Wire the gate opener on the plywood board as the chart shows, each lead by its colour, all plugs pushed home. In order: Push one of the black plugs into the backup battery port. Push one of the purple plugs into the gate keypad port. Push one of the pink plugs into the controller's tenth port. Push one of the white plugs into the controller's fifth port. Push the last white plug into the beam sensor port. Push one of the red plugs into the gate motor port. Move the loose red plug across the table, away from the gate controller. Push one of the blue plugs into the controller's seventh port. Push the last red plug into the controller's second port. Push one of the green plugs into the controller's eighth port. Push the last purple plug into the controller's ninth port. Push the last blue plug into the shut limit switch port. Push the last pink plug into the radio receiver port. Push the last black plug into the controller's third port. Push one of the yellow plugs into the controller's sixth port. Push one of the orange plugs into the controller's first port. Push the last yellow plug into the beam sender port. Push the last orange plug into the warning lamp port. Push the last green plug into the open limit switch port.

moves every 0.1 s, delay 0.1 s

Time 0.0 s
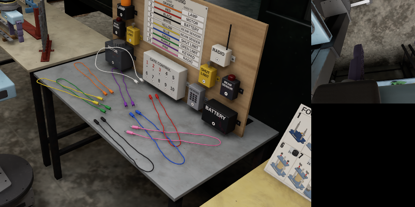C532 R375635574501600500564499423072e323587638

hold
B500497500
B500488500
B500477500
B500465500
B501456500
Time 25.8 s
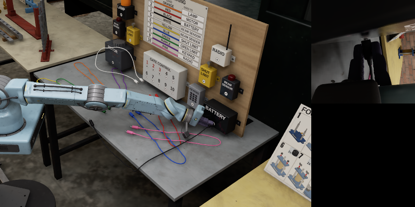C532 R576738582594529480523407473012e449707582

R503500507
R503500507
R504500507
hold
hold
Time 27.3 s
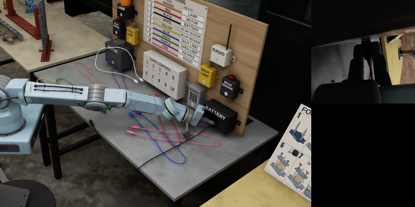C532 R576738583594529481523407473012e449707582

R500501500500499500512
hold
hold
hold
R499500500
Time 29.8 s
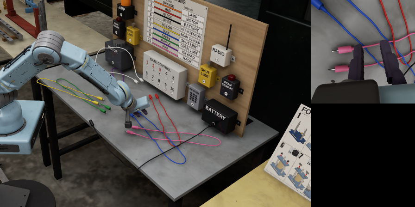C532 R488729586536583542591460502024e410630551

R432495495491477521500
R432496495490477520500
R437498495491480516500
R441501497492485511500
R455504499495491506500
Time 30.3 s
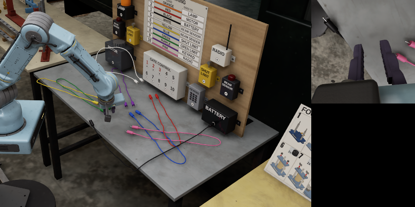C532 R452728583490594532591495542024e400620560

R474507502
R488506502
R496502502500499501500
hold
hold
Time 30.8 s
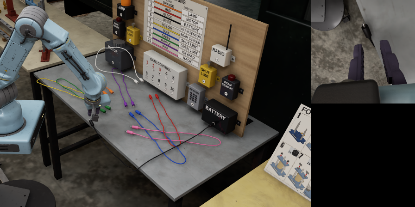C532 R441730584485595528588500547024e398619561

R500499500
R499495503500502500500
R498491506500506500500
R499491507500514500500
R500494506500523500500
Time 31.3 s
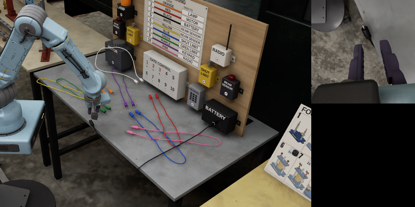C532 R441727586487595530592500540024e395616563

R500497505500528500500
R500498505500530500500
R500499505500529500500
R500498504500529500500
R500498504499530500500
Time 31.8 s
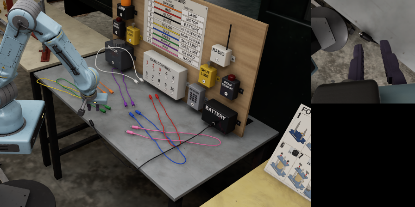C532 R441726589504594533599500487024e389613567

R501499504499530500500
R501499504500529500500
R500499503500529500500
R499499503499529500500
R500499503499530500500
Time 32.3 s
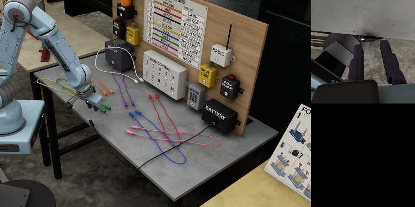C532 R441725591521595525576501435024e384609574

R500499503500530500500
R499500503500529500500
R499500503499527500500
R499500503499525500500
R500499502499523500500
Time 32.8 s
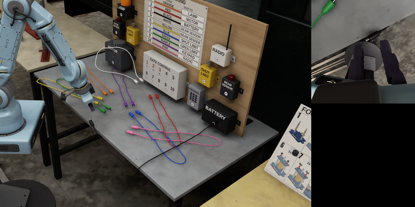C532 R441725592531595510531500405024e381608586

R500500501500522500500e495501521
R499500502500521500500
R499500502499521500500e496502524
R499501503499522500500
R499502501500523500500e498504526
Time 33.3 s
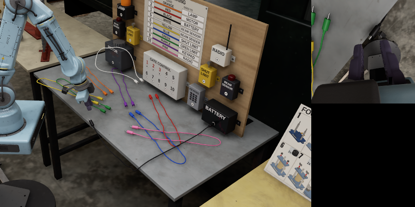C532 R441725593532595497490500400024e379609599

R499501502500525500500
R499502502500527500500
R498503503499529500500
R498504501499530500500e499513537
R499504501500528499500e502514532
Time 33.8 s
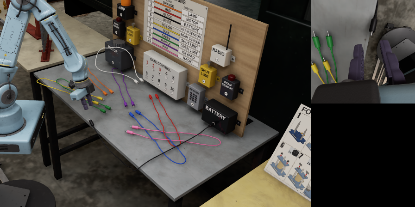C532 R440726594526595481443500418024e378614618

R500506500500526500500e504515530
R500508500500519500500
R501509498500510500500
R501506497
hold
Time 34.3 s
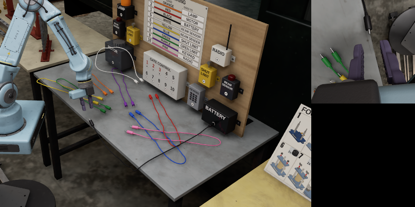C532 R440730594519595473418500443024e381620628

hold
R502504498503500503500
R504509496508499506500
R505511494512499509500e527497469
R504511495514499511500e529501472
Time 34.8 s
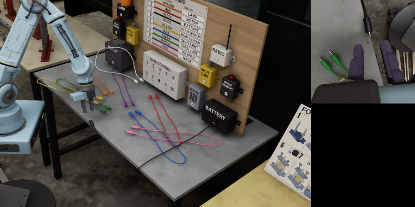C532 R441732593513597481418500442024e389619619

R505512496516499512500e532506475
R504515494519499514500e538513477
R504517495519498514500e539517476
R503519497512499508500e530514480
R500517498e518510489
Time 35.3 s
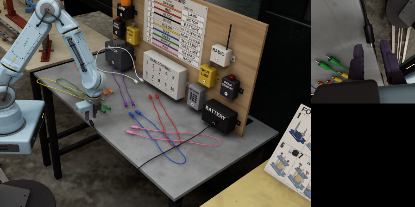C532 R444741590491599512420500440024e407625606

R498512499
R498507499500500500476
R499503500
hold
hold
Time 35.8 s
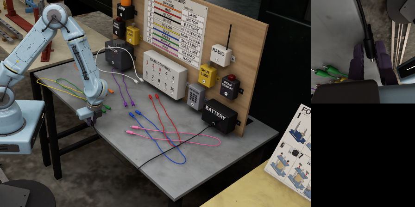C532 R443745589490598514420500441014e410627605

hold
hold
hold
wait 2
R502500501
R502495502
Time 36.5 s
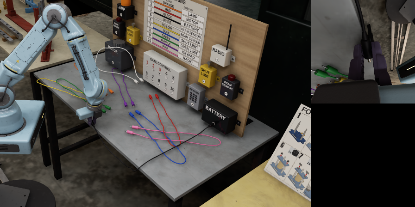C532 R443745589490599514419500441012e410627605

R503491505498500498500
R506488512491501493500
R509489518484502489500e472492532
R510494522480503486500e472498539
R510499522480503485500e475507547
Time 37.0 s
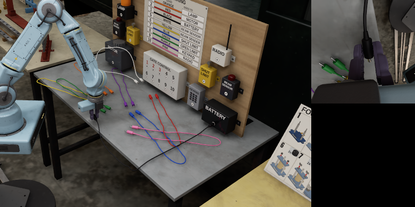C532 R446740596504600493418499443014e399624618

R508506520484502488500e483515548
R506512515488501491500
R504513509493501495500
R501511504497501498511
R501506500
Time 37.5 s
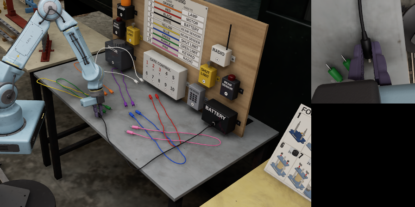C532 R449746603517595474416500446015e395632636

hold
hold
hold
R500500501
R501500502
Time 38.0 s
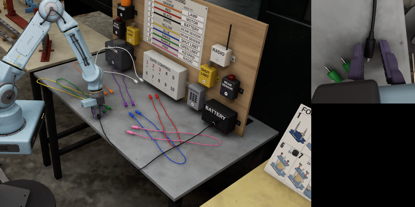C532 R450746604517595474416500446023e396633636

R501495503
R500488504
R499489503
R499495501
hold
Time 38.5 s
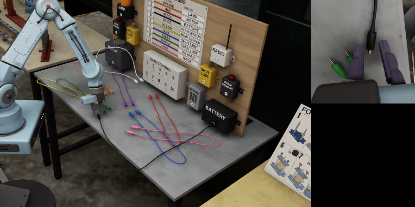C532 R450742605517595474416500445023e392631637

hold
R500494503
R500485507
R505475515500502500500
R513470524500506500500
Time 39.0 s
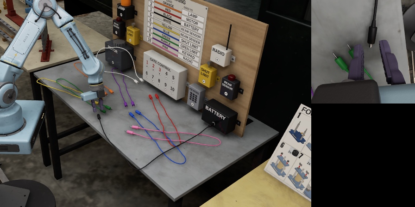C532 R450736608516595474415500447024e387629639

R523474531499508499500
R530481534499509499500
R535488535499510500500
R537493534500510500477
R539497534500510500500
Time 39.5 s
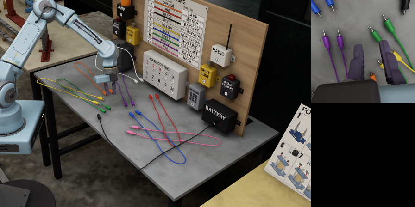C532 R467726626512595470407500462023e389640649

R540499534500510499500
R538504530499508499500
R533508525500506500500
R523511515
R513512504500501499500
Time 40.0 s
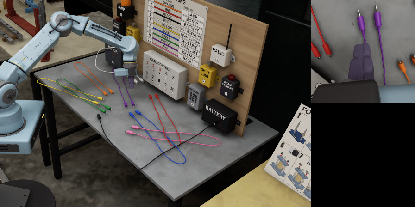C532 R485728640507595468403499475000e403656652

R505507500
hold
R500500499501500500500
hold
R500502499500500500523
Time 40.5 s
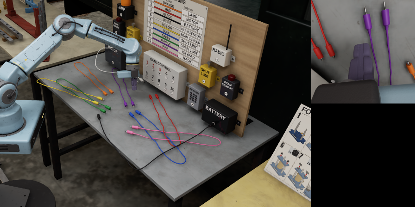C532 R487730640508595469403500476000e405658652

R500507498497500499500
R501514495493500498500
R502522490487499497500
R503526487483499496500
R502526489487499496500
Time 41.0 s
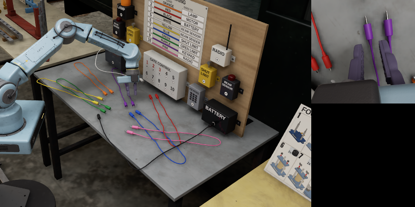C532 R487739636512587453403499475023e404668659

R502522491493500498500
R502514494498500499500
R501509497500500500477
R500504498500500500500
hold
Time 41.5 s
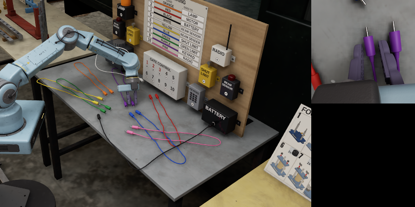C532 R488746633514584447403500475014e405674661

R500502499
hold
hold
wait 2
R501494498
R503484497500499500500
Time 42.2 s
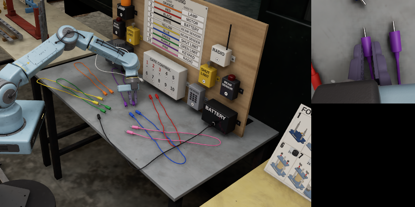C532 R488746633514584447403500475012e405674660

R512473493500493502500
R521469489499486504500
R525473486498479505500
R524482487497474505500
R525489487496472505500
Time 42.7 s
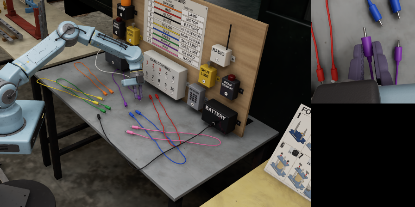C532 R497732628521584450413493451014e409664652

R525492487496472505500
R525493487495472505500
R525494487495472504500
R526496487495472503500
R525496487494472502500
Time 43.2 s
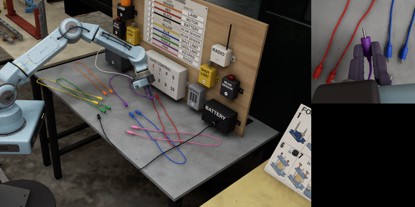C532 R511728620539583459451481415012e416657641

R526497487494472502500
R526498488494472502500
R526499489494472501500
R526498490494472500500
R526498490494472499500
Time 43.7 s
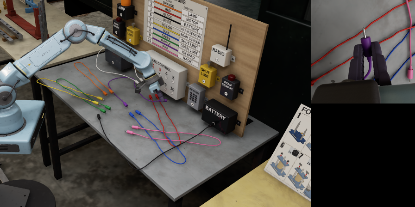C532 R525727613554580474501468405012e424652624

R527499491494471498500
R528500493494471497500
R529501495495472497500
R533502499496475497500
R536503502497479497500
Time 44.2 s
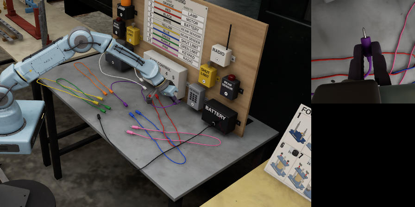C532 R541726609565576497547456423012e435656601

R528504505498488498500
R517504506
R508502506
hold
hold
